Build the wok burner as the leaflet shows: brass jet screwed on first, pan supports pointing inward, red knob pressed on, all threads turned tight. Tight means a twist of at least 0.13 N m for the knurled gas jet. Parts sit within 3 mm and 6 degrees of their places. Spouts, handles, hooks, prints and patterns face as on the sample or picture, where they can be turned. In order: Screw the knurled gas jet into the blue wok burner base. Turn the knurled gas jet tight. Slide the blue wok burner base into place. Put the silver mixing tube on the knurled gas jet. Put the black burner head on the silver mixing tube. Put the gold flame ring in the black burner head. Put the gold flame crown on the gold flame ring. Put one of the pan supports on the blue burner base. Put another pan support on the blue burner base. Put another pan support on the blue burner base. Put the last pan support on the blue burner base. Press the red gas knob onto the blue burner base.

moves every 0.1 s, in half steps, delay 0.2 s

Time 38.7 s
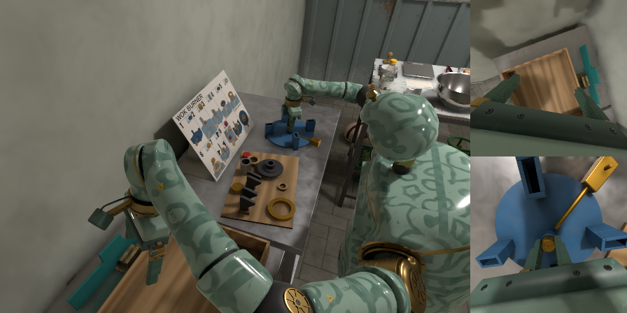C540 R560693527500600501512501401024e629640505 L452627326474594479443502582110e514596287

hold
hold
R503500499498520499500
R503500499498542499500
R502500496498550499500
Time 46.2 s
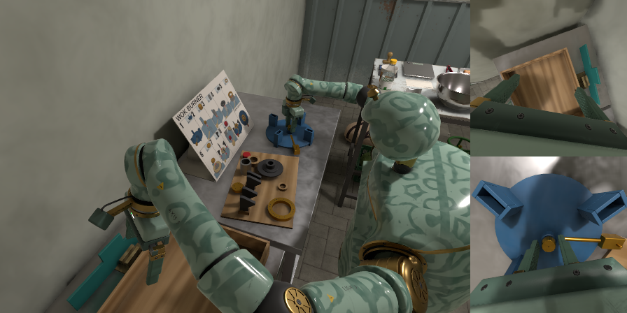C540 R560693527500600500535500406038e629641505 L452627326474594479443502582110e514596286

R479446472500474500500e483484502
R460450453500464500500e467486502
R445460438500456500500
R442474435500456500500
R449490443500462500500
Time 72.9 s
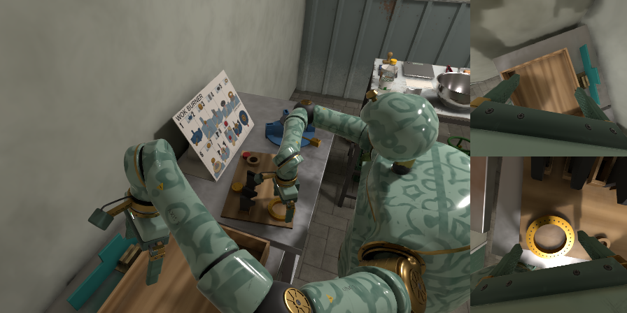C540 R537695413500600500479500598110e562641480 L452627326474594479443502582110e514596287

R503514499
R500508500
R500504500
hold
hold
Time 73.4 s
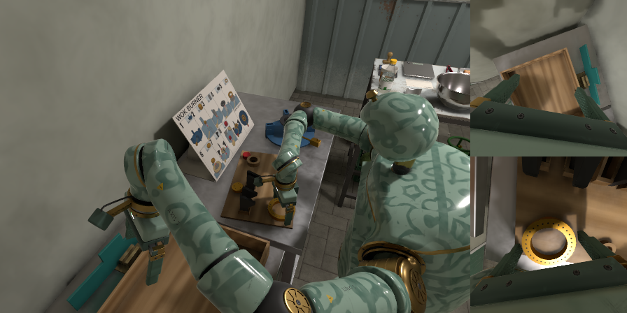C540 R537699413500600500479500598110e563644480 L452627326474594479443502582110e514596287

R500498500500500500460
R500500500500500500460
R502500501500500500460
R503500499500500500490
R503500499500500500490
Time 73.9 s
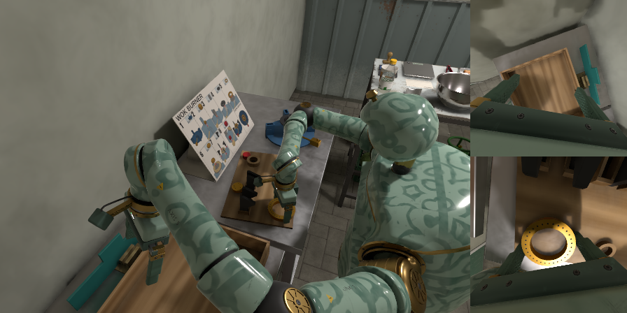C540 R537700413500600500479500598094e563644480 L452627325474594479443502582110e514596287

R500500500500500500490
R500500500
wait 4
R502492501
R503484504
R506476519
R509470534499502502500
R512466557499506502500
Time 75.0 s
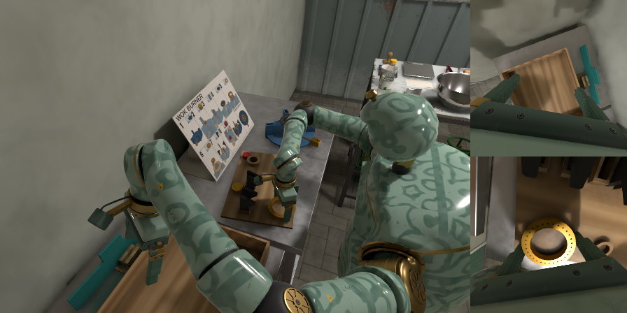C540 R537698413500600500479500598094e563643480 L452627326474594479443502582110e514596287

R516464575500506500500
R520464588501506498500
R522464598501506498500
R522468603500506500500
R522470603502506501500
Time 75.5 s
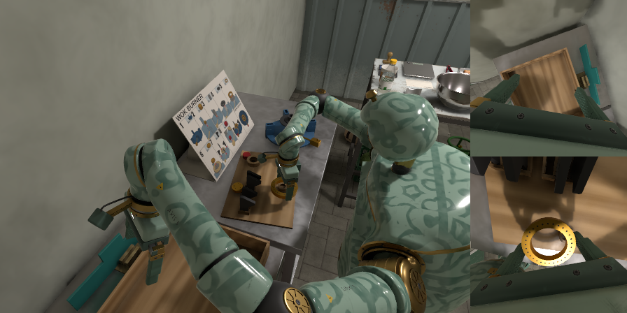C540 R541689432500600500483500599094e577637492 L452627326474594479443502582110e514596287

R522470603503508499500
R523470604501508498500
R522470605500508500500
R522472605502506501500
R522474605503506499500
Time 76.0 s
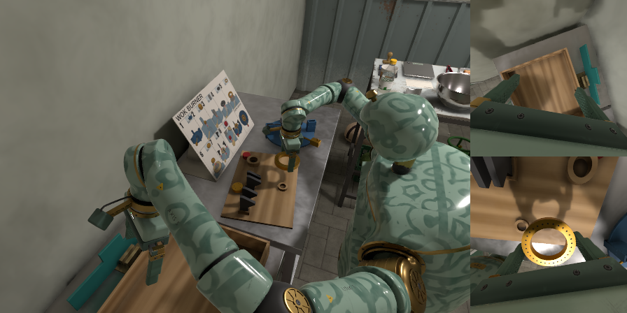C540 R547681460500600499490501599094e602632503 L452627326474594479443502582110e514596287

R521474605501508498500
R521474605500508500500
R521474607502506501500
R523476608503506499500
R521478607503508499500
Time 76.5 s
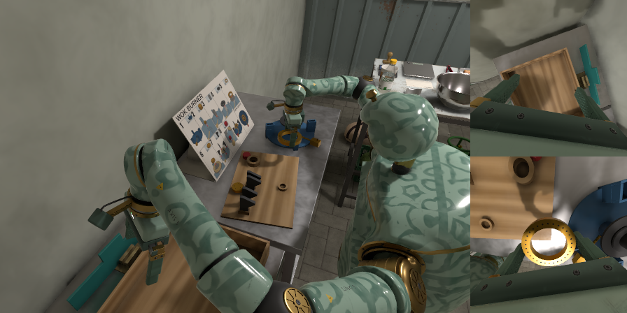C540 R552675488500600499496501600094e621631505 L452627326474594479443502582110e514596287

R521480607500508500500
R521482605500506500500
R521490596503506499500
R518498580503506499500
R511506556
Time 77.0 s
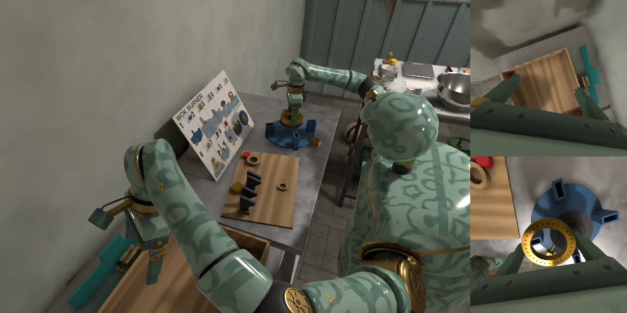C540 R558670516500600499502501600094e628631505 L452627326474594479443502582110e514596287

R505514532503502499500
R502512513
R501504503
hold
hold
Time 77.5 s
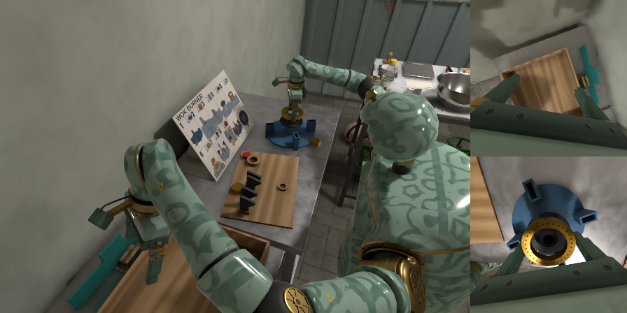C540 R560673527500600500504500600094e628631505 L452627326474594479443502582110e514596287

hold
R500504500
R500510500
R500514500
R501516498
R503516499
R502514501
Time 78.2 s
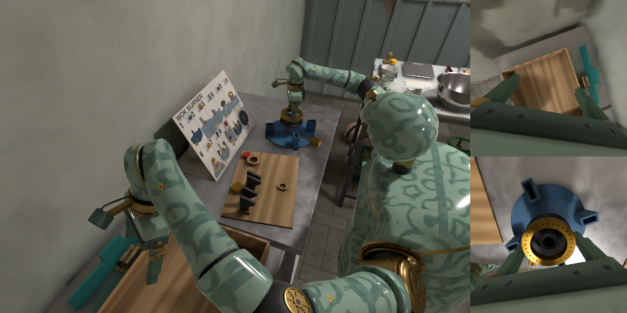C540 R560675527500600500504500600094e628632505 L452627326474594479443502582110e514596287

R501514498
R501512498
R500510500
R502510501
hold
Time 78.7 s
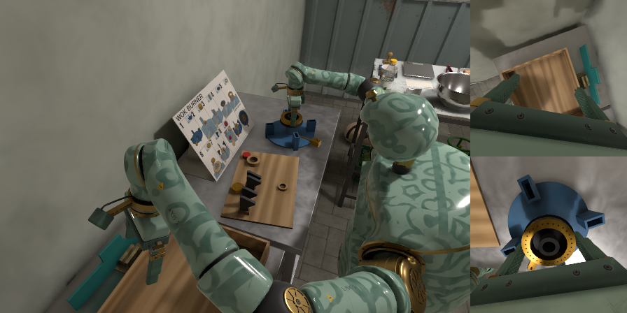C540 R560680527500600500504500600094e629633505 L452627326474594479443502582110e514596287

hold
hold
R500502500499500502516
R500498500
R503484499
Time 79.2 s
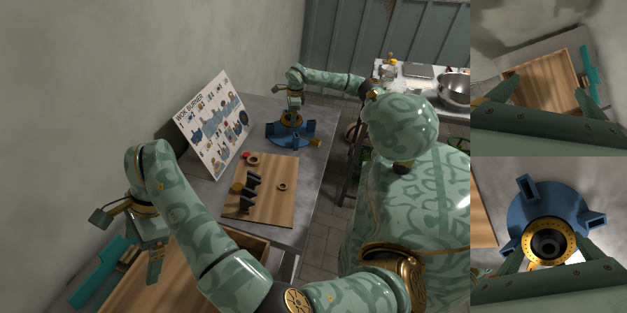C540 R560681527500600500504500600097e628633505 L452627326474594479443502582110e514596287

R500468496
R491456484
R479450468e481478501
R462456445e472474501
R448466424501500498489
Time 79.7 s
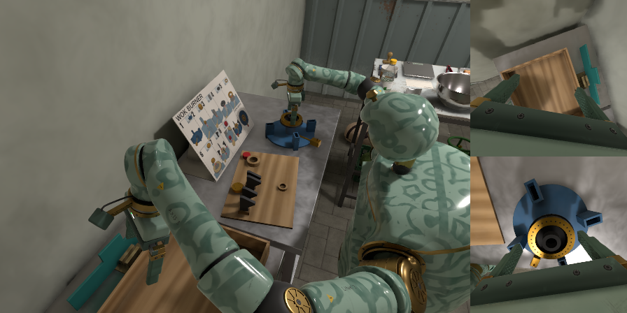C540 R560675526499600500504500600110e628632505 L452627326474594479443502582110e514596287

R442476414
R441482411500500500481
R441490411
R439492410499500502490
R439496412
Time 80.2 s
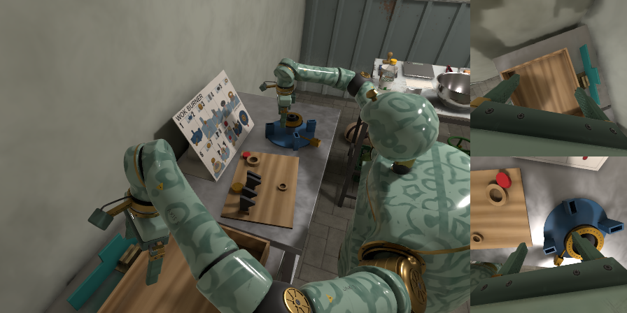C540 R546667506500600501504499600089e616627505 L452627326474594479443502582110e514596287

R439496410497500501490
R441498411
R440500413500500500492
R440504413
R439508410
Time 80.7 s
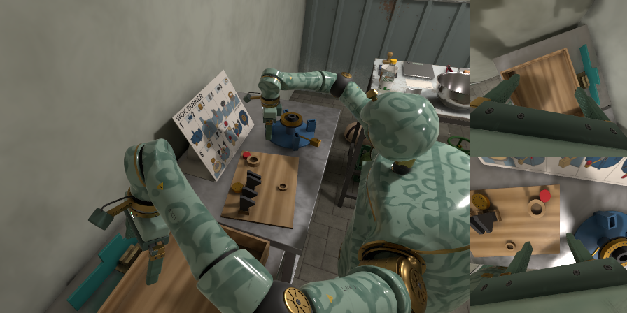C540 R529666483500600500505500600069e598625501 L452627326474594479443502582110e514596287

R439512410
R440516413
R443526417
R444534419
R448548424
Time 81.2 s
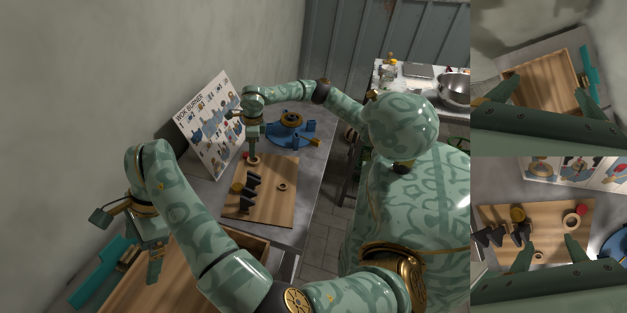C540 R511669457501600501505499600061e576625491 L452627326474594479443502582110e514596287

R452560433499500502500
R465570451
R480570471
R491556488
R497538496
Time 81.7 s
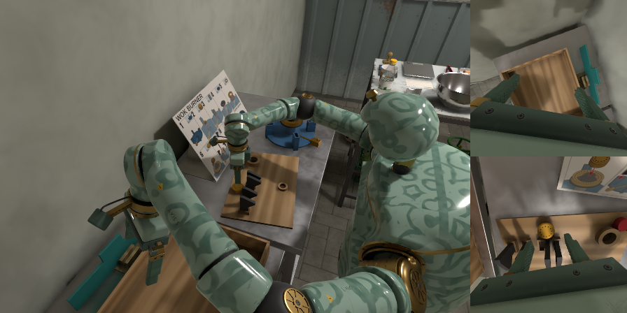C540 R499685439501600500505500600061e561633478 L452627325474594479443502582110e514596287

R500520500
R502508501
hold
hold
hold
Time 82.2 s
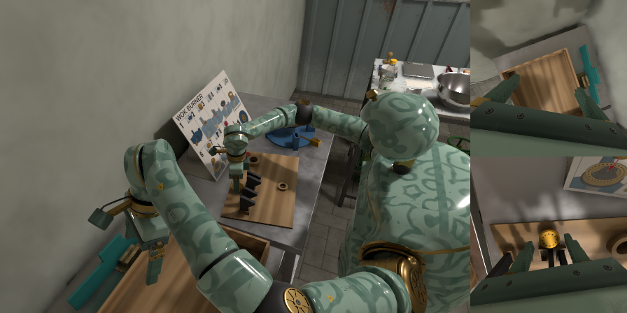C540 R498692438500600500505500600061e559639476 L452627326474594479443502582110e514596287

R503508499
R506518501
R505526503
R502528501
R500520500
R501510498
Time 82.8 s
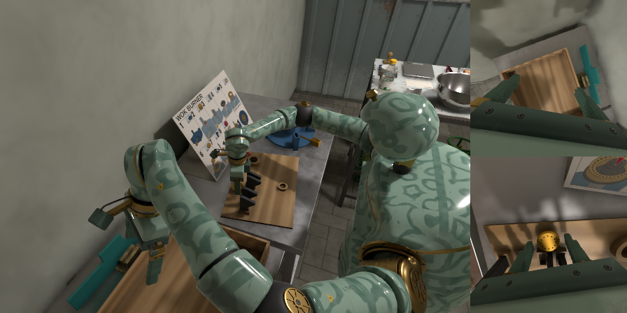C540 R499696439500600500505500600061e560641477 L452627326474594479443502582110e514596287

hold
hold
R500500500500500500460
R500500500500500500460
R502500501500500500460
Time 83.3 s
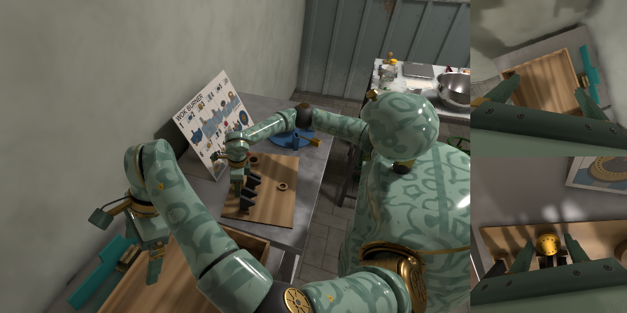C540 R499699439500600500505500600061e560643477 L452627326474594479443502582110e514596287

R503500499500500500490
R503500499500500500490
R500500500500500500490
R500500500
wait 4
R502492501
R502482501
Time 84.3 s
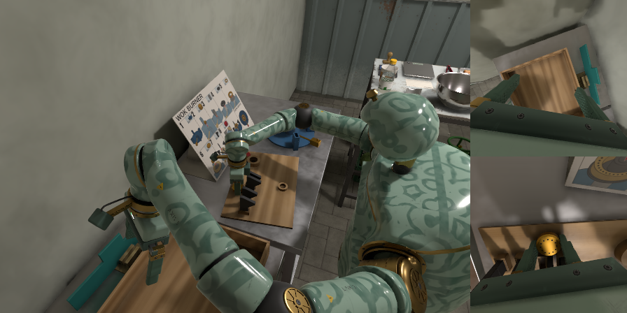C540 R499699439500600500505500600043e560643477 L452627326474594479443502582110e514596287

R501466498
R503452499e498480499
R504432505
R509418512
R518406521
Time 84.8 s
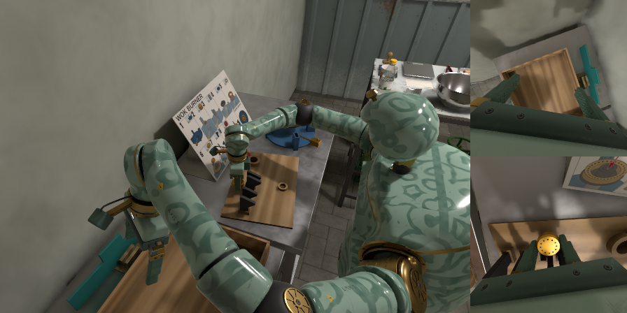C540 R499691439500600500505500600043e560640477 L452627326474594479443502582110e514596287

R525404534
R537414550
R547432564
R556454578
R561474585
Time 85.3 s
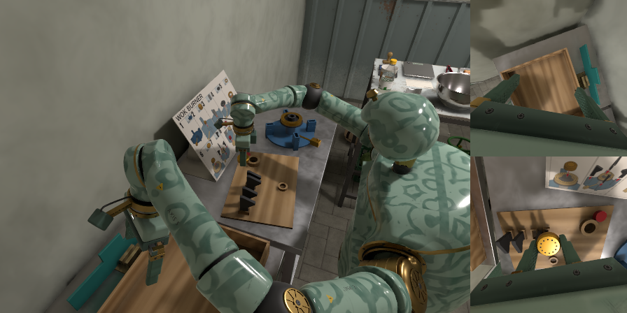C540 R504669446500600500505500600043e566626482 L452627325474594479443502582110e514596287

R563490589
R562498591
R564502592
R565502590
R563502589
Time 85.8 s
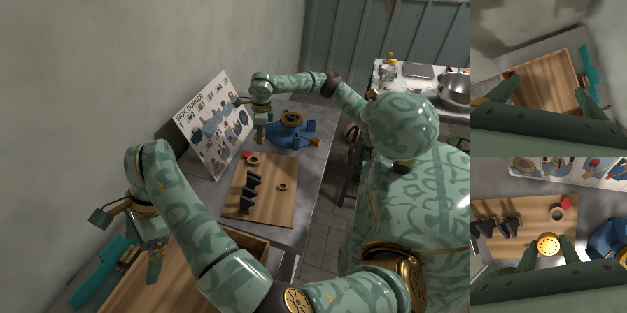C540 R520663468500600500505500600043e585622496 L452627326474594479443502582110e514596287

R562502591
R562504591
R563502589
R563504589
R563506589
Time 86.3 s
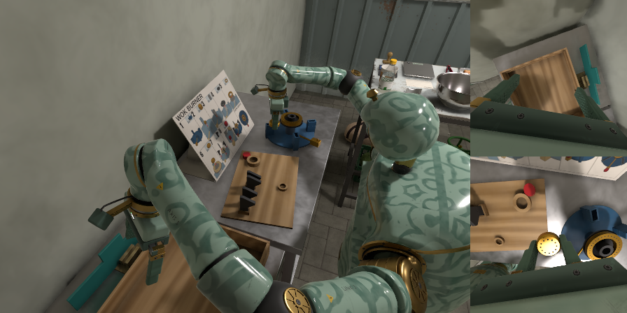C540 R538664495500600499505501600043e607624503 L452627326474594479443502582110e514596287

R563508589
R560510587
R554514577
R546516566
R531520544
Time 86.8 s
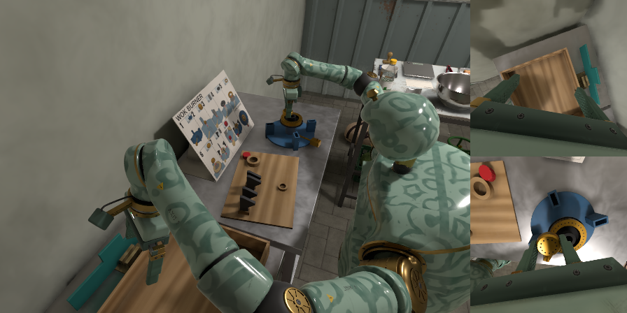C540 R553666516500600499505501600043e623627505 L452627326474594479443502582110e514596287

R517520523
R507514508
hold
R500500500
hold
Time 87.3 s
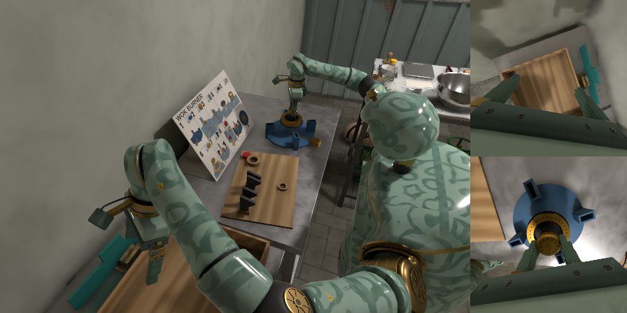C540 R561671527500600500505500600043e628629505 L452627326474594479443502582110e514596287

hold
R499504497
R499508497
R500510500
R500510500
R501508498
R501508498
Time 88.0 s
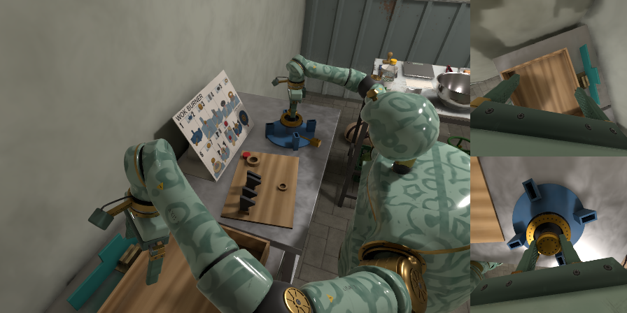C540 R560673527500600500505500600043e628630505 L452627326474594479443502582110e514596287

R502508501
R502508501
R501508498
R501508498
hold
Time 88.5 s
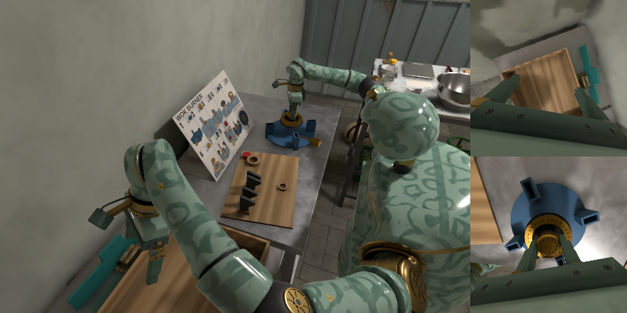C540 R561675527500600500505500600043e628631505 L452627326474594479443502582110e514596287

hold
hold
R500502500500500500515
R500498500
R502486501
R499470497
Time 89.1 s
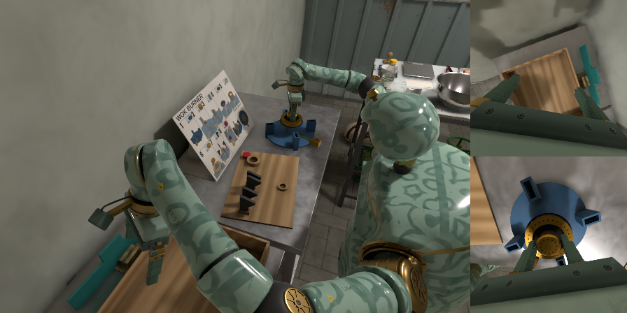C540 R560676527500600500505500600049e628631505 L452627325474594479443502582110e514596287

R493462480
R482462458502502501500
R468470433500504500500
R459482416500504500493
R455492407500504500500
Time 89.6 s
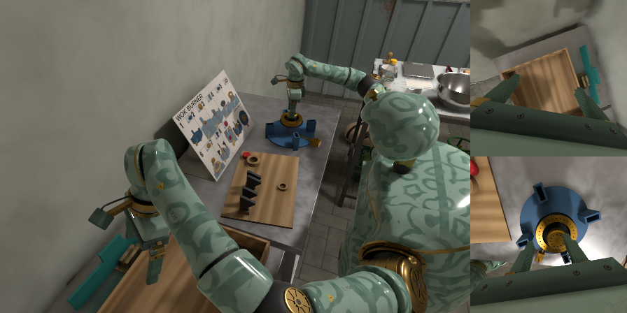C540 R558669523500600500505500600058e627629505 L452627326474594479443502582110e514596287

R454496404500504500490
R454498404498504499500
R454500404497504501493
R454502404497504501500
R454502404499504502494
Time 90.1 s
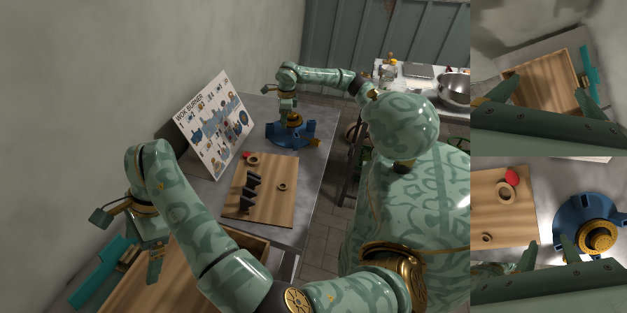C540 R545667496500600501510499600038e616627505 L452627326474594479443502582110e514596287

R453502406500504500500
R453504406498504499495
R454504404497504501500
R454506404499504502500
R455506407499504502500
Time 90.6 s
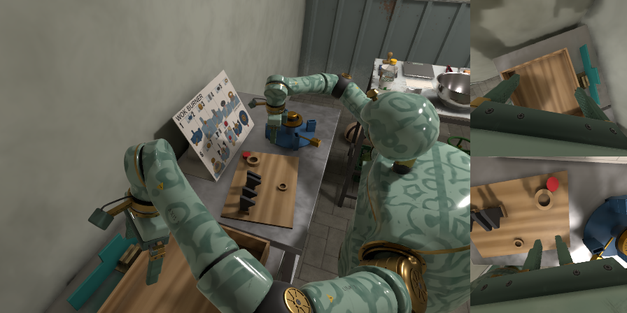C540 R532668471501600500513500599027e598626501 L452627326474594479443502582110e514596287

R455506407500504500500
R453506406500504500500
R453508406499504502500
R455512407499504502500
R457514408499504502500
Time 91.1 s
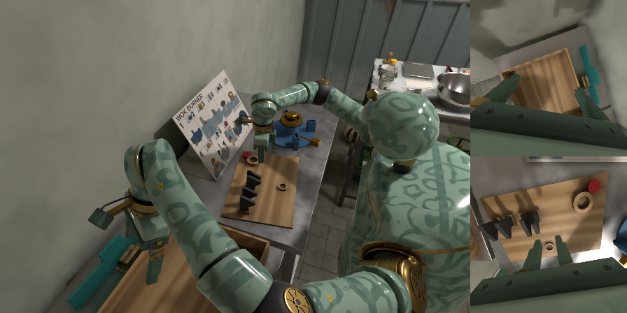C540 R519669445500600501517499598027e576626491 L452627326474594479443502582110e514596287

R461518417499504502500
R465520431
R476522455500502500500
R488524475
R496516491
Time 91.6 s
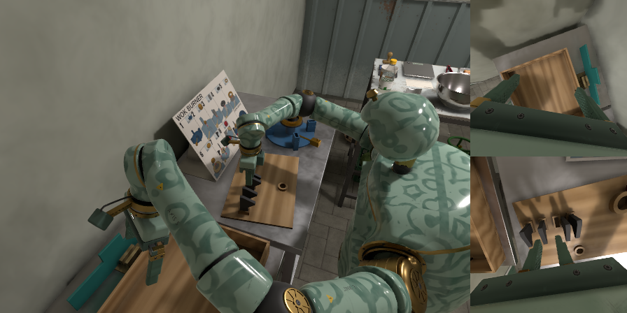C540 R509674424500600500520500598027e559629476 L452627325474594479443502582110e514596287

hold
R502500501
hold
hold
hold
hold
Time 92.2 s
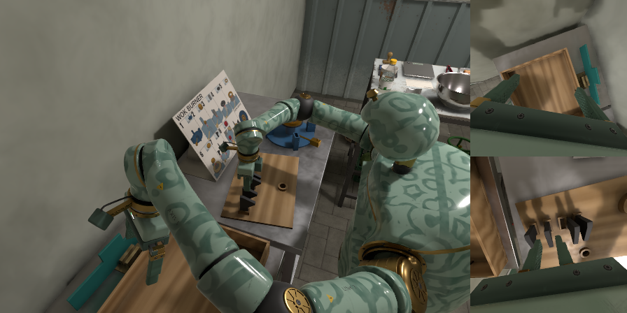C540 R508677422500600500521500598027e557631473 L452627326474594479443502582110e514596287

R501508498
R501516498499502502500
R501522498
R501524498500500500500
R501526498
R501528498
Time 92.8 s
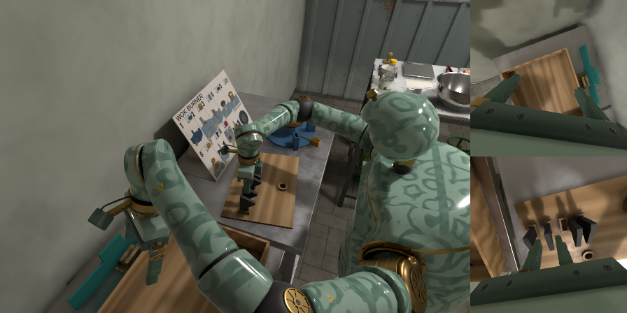C540 R508681422499600500522500598027e557633474 L452627326474594479443502582110e514596287

R502526501
R502524501
R502518501
R500510500
R500504500
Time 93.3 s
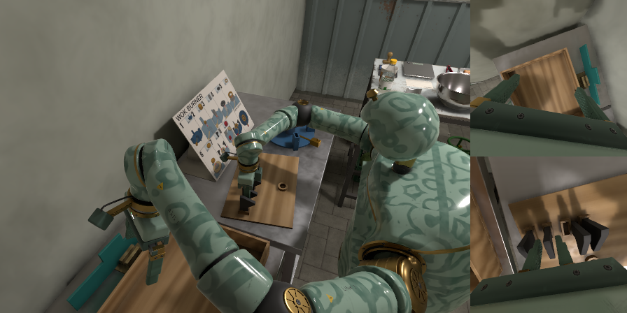C540 R508688422500600500521500598027e557638474 L452627326474594479443502582110e514596287

hold
hold
R501498498500500500473
hold
R502500501
hold
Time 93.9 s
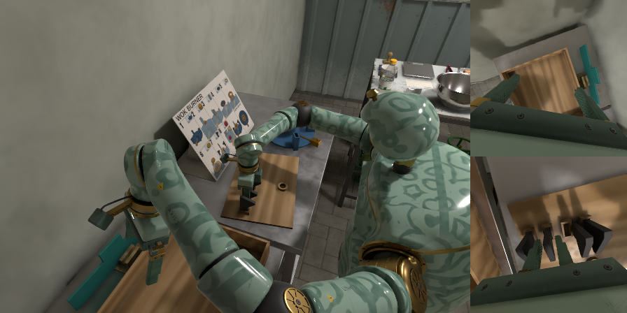C540 R508689422500600500521500598027e557639474 L452627326474594479443502582110e514596287

hold
hold
R502492501
R502482501
R501466498500496500500
R502452501500490500500
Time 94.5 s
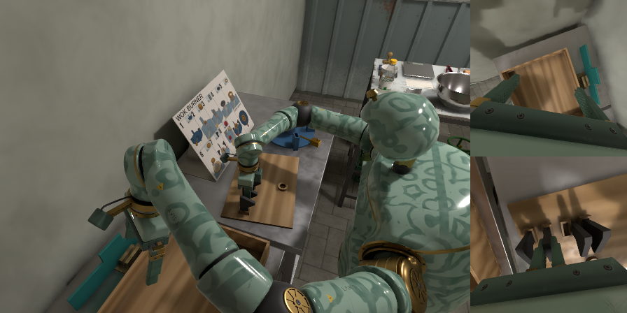C540 R508688422500600500521500598010e557638474 L452627326474594479443502582110e514596287

R509434509500478500500
R516422520500464500500
R528420540500456500500
R540428556500452500500
R550442571500450500500
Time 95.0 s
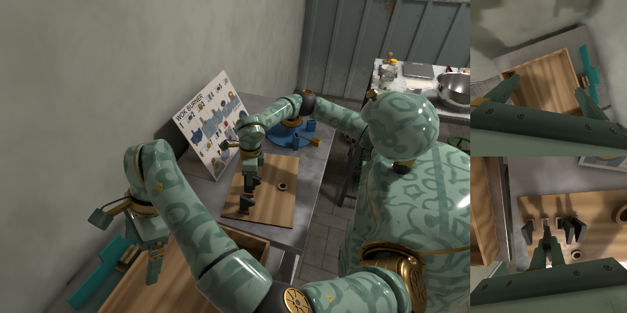C540 R509675424500600500505500600010e559628475 L452627326474594479443502582110e514596287

R556456578501450498500
R557468583501452498500
R557476583500452500500
R558482586500450500500
R560488587503450499500
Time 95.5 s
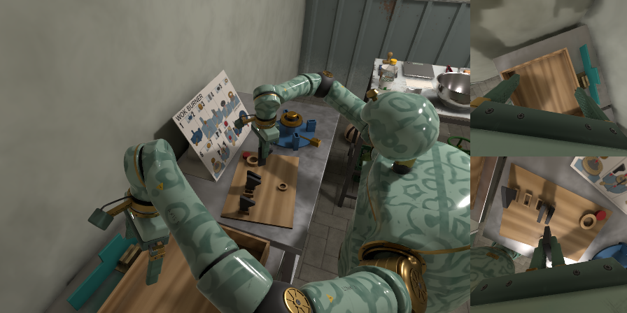C540 R523660445500600500457500590010e576617489 L452627326474594479443502582110e514596287

R561492588503450499500
R561496588501450498500
R560498587501450498500
R560500587501452498500
R559502589503452499500
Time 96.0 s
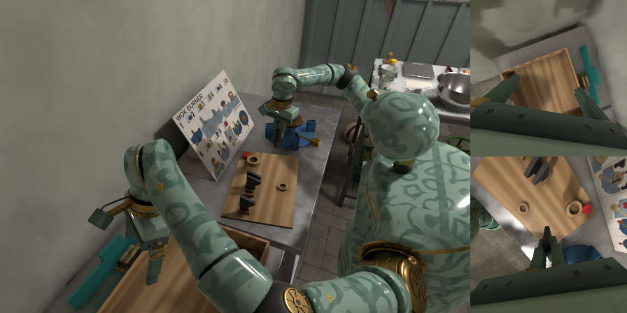C540 R539658468500600500421500561010e600616500 L452627326474594479443502582110e514596287

R561506590502450501500
R560512587501450498500
R559516584501452498500
R551522578503456499500
R543530564503462499500
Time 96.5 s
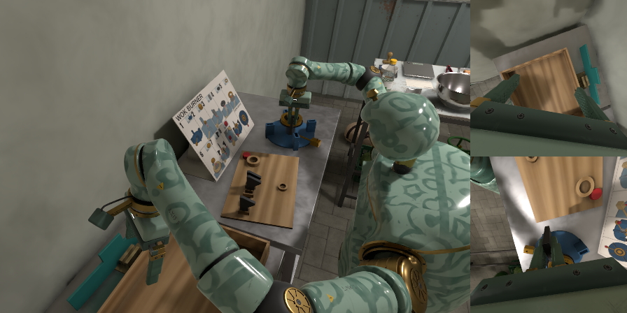C540 R555659491500600499402500520010e622621504 L452627326474594479443502582110e514596287

R529534543503470499500
R516534525501478498500
R506526510500488500500
R504518502500496500500
R503508499
